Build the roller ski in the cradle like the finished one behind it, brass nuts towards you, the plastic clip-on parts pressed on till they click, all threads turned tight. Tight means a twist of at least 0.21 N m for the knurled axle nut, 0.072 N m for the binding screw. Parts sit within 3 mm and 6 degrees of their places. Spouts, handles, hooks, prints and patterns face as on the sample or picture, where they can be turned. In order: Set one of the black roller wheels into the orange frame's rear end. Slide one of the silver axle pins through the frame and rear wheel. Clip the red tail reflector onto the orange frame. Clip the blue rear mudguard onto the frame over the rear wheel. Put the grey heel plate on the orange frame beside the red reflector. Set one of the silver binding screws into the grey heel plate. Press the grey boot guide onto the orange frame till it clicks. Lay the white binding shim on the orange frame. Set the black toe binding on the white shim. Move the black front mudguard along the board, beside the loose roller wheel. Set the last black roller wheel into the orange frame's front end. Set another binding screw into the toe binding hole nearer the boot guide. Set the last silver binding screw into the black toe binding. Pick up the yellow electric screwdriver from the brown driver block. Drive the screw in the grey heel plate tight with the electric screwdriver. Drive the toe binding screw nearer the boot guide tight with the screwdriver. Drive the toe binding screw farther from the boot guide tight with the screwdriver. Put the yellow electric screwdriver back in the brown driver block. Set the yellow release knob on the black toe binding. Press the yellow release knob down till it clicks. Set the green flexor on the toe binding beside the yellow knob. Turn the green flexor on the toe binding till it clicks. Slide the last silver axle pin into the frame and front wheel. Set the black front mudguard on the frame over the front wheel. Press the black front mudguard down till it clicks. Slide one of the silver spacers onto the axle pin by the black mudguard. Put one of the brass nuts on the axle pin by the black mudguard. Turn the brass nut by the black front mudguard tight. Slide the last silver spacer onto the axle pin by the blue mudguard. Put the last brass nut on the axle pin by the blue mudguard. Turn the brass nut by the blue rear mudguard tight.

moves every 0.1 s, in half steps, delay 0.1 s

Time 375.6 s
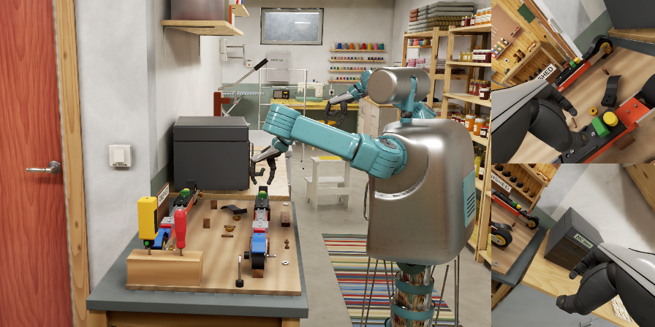C512 R592568784483598506407482531021t515522625i515572626m506544574e685561788 L517610695500600505600500494015t515474623i516433624m506456573e528548623

L485504386523500499500
L486506384523500499500e526542336
L486508384521500499500e547548338
L487510384521500499500e568560345
L486510384522498497500
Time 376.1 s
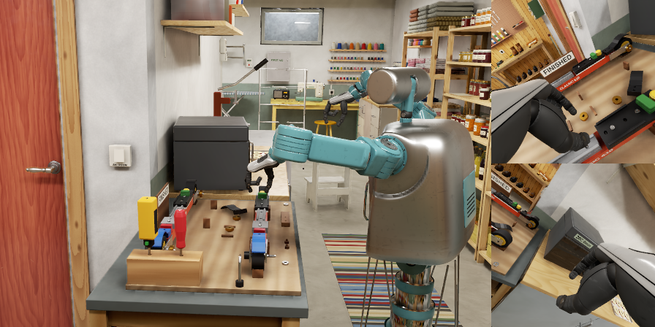C512 R592568784483598506407482531021t515522625i515572626m506544574e685561788 L513611666501597525600500494023t515480624i515426625m506456574e532557583

L486510384522498497500
L486508382523500499500
L486508382523500499500
L484508381521498499500
L484510383520498498500
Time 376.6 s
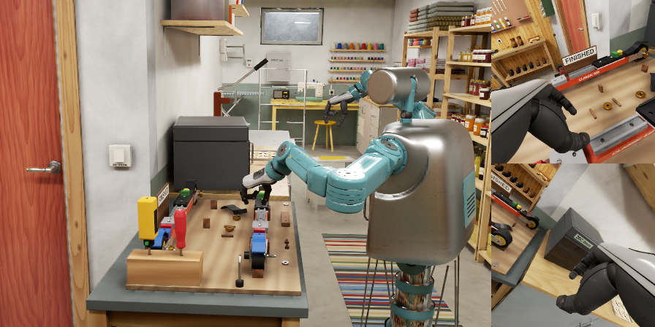C512 R592568784483598506407482531021t515522625i515572626m506544574e685561788 L509613636503589545600500494023t515480624i515426625m506456574e562579549

L486512384520500498500e614552474
L486510384519500500500e597546488
L486508384517500499500e575540497
L485510386515500499500e554530501
L484510387515500499500e539528504
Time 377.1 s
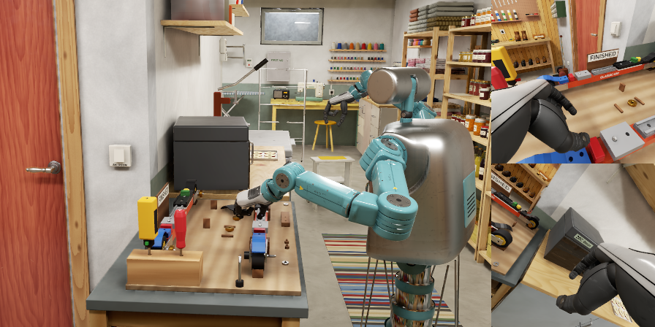C512 R592568784483598506407482531021t515522625i515572626m506544574e685561788 L505615606503580560600500495023t515480624i515426625m506456574e590592543

L485510386517500499500e523528507
L487508386517502499500e506524508
L487510386515502499500e494516506
L485510386515500499500e479510506
L485510386515500499500e469502505
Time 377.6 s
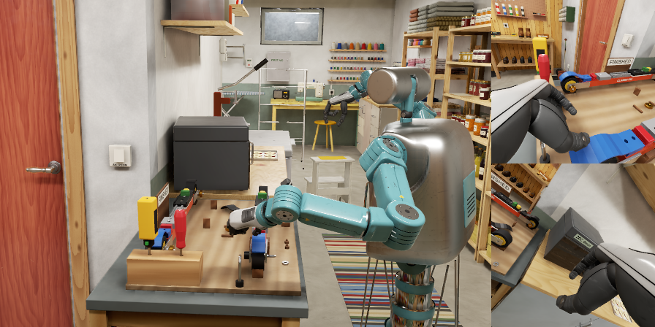C512 R592568784483598506407482531021t515522625i515572626m506544574e685561788 L502617576504569572600500494023t515480624i515426625m506456574e594599544

L486512388515500499500e454496504
L486518396515500499500
L488534420517498499500
L494552448515498499500
L498570474515500499500
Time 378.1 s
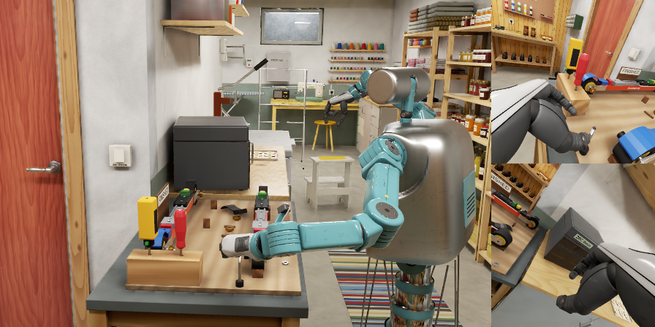C512 R592568784483598506407482531021t515522625i515572626m506544574e685561788 L499622552504557582600500495023t515480624i515426625m506456574e582598546

L499580491515500499500
L498574506513500498500
L500558513509500499500
L501536515
L502518513
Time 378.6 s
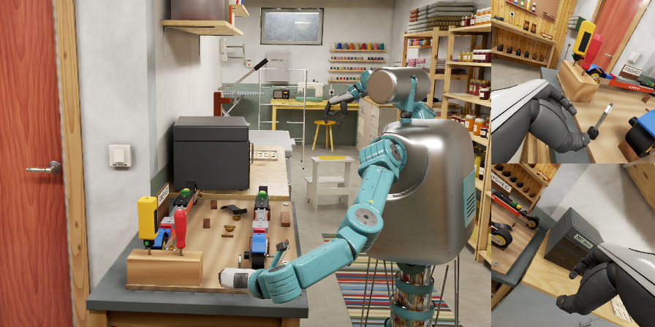C512 R592568784483598506407482531021t515522625i515572626m506544574e685561788 L498639552505546588600500494023t515480624i515426625m506456574e572604552

L500506506
hold
hold
hold
L501502504
L501506511
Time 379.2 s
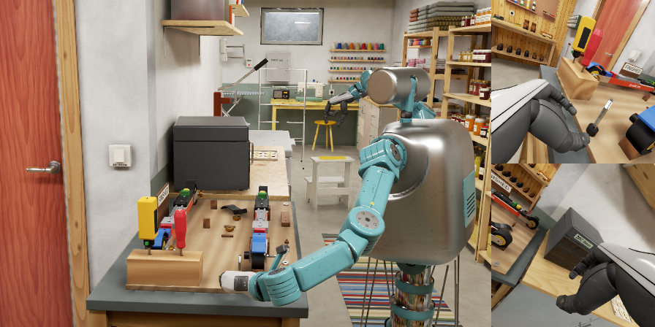C512 R592568784483598506407482531021t515522625i515572626m506544574e685561788 L498641553505547588600500494023t515480624i515426625m506456574e573605552

L500510519
L500512525500498500500
L501514530
L501514530
L501514528
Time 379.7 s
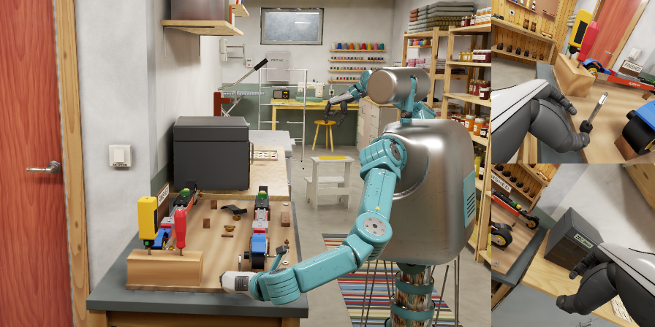C512 R592568784483598506407482531021t515522625i515572626m506544574e685561788 L499643559504547588600500495023t515480624i515426625m506456574e578609552

L501514523
L501510517
L501506511
hold
hold
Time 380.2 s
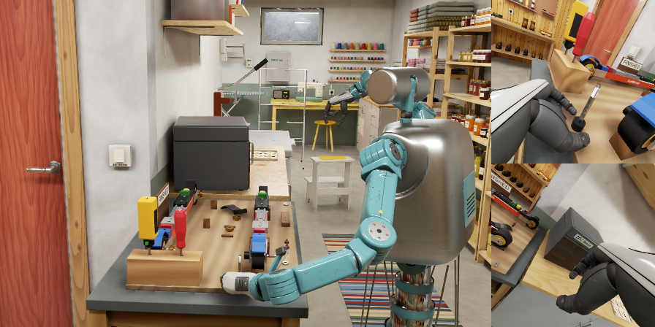C512 R592568784483598506407482531021t515522625i515572626m506544574e685561788 L499646564504547588600500495023t515480624i515426625m506456574e581612553

L500500500
Lt500496500i500504500
hold
Lt500496500
Lt500496500i500504500
hold
Lt500497500i500503500
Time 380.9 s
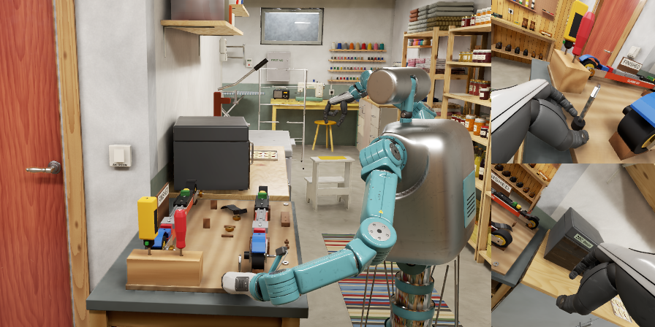C512 R592568784483598506407482531021t515522625i515572626m506544574e685561788 L499646564504547588600500495016t515475624i516431625m506456574e581613553

Lt500497500i500503500
Lt500497500i500503500
Lt500497500i500503500
Lt500497500i500504500
Lt500497500
Lt500497500i500504500
Lt500495499i500505499m500500499
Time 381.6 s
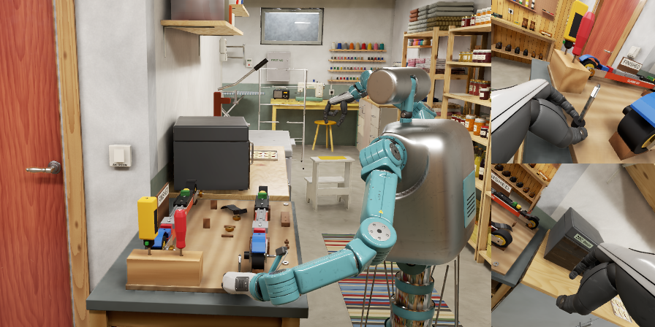C512 R592568784483598506407482531021t515522625i515572626m506544574e685561788 L499646564504547588600500495009t516470624i516436625m506456574e581613553

Lt501489496i502511496m500500497
Lt501483494i502516494
Lm500500497
Lt501483495i502516495m500500497
Lm500500497
Lm500500497
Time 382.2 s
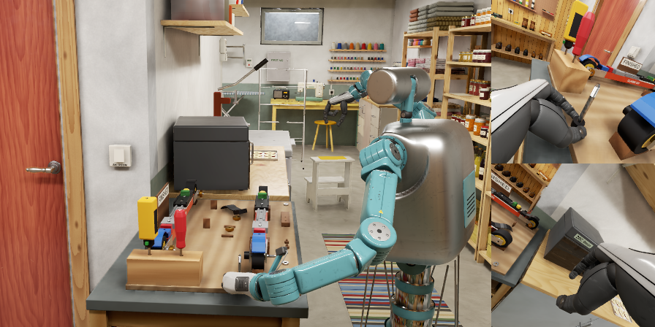C512 R592568784483598506407482531021t515522625i515572626m506544574e685561788 L499646564504547588600500495007t515469624i515438625m507456571e581613553

Li503516494m500500497
hold
Lm500500497
hold
L500492500m500500497
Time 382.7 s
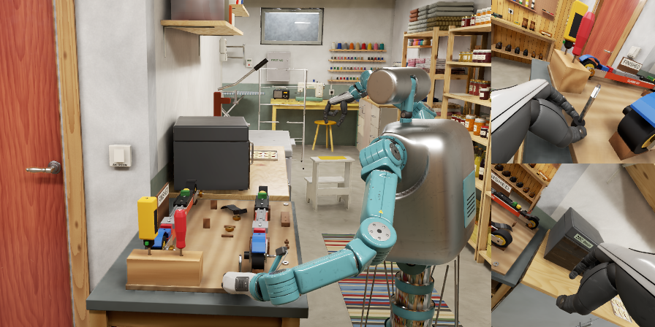C512 R592568784483598506407482531021t515522625i515572626m506544574e685561788 L499646564504547588600500495007t515469624i516438625m507456566e581612553

L500478500
L500456500496502501500
L499434502491504501500m500499498
L499414502482508503500
L498404506475514505500
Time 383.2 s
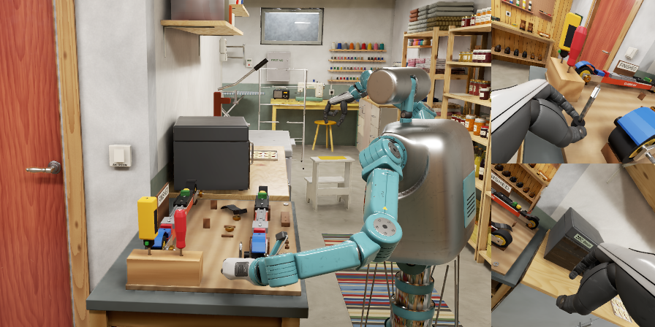C512 R592568784483598506407482531021t515522625i515572626m506544574e685561788 L499635564506551586600500493007t515469624i516438625m507455563e584609551

L497414522471516505500
L495434542468516506500
L494464570468516506500
L492488590468516506500
L492502602468516506500
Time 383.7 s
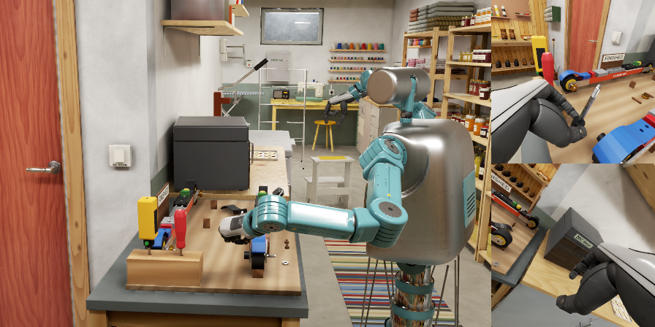C512 R592568784483598506407482531021t515522625i515572626m506544574e685561788 L498620574513573567598501479007t515469624i516438625m507455562e585598545

L492506607468516506500
L492506609468518506500
L492506609468516506500e452468505
L492506609468516506500
L492506609470516507500
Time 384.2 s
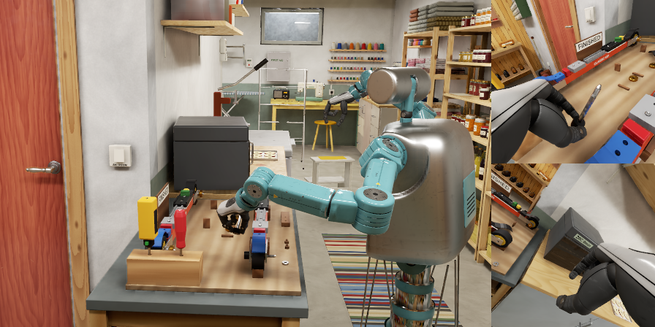C512 R592568784483598506407482531021t515522625i515572626m506544574e685561788 L496622602517590540593498464007t515469624i516438625m507455562e577590545

L492510607468516506500
L492508609468516506500
L492508609468516506500
L494508609468516506500t502483495
L492508607468516506500
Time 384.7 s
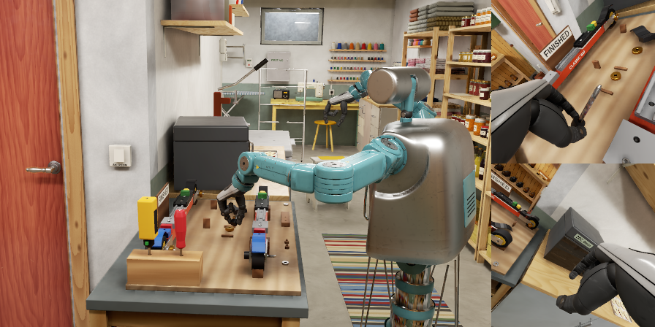C512 R592568784483598506407482531021t515522625i515572626m506544574e685561788 L494624629515598509587491452007t515469624i516438625m507455562e555575554

L492508607468516506500e412442602
L493510605472518508500e423444607
L494508603480520510500
L496506596488524511500
L498506590496528511500
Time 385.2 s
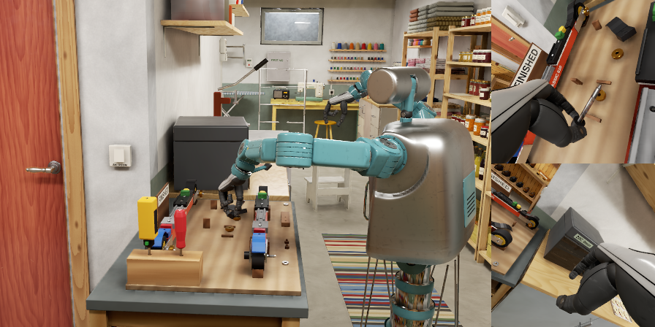C512 R592568784483598506407482531021t515522625i515572626m506544574e685561788 L492627656507598483579484441007t515468624i516438625m507455562e533561579

L495508585500528513500
L496508583499528515500
L496508583499530515500e482492568
L498508583500530513500
L495506585500528513500
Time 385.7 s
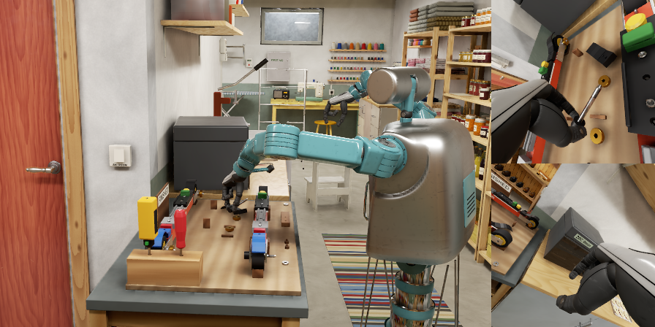C512 R592568784483598506407482531021t515522625i515572626m506544574e685561788 L490629678491598481563491423007t515468624i516438625m507455562e526559598

L496508583500528513500
L496508583502530513500
L496508583502530513500
L496508583500528513500
L496508583500528513500e503510568
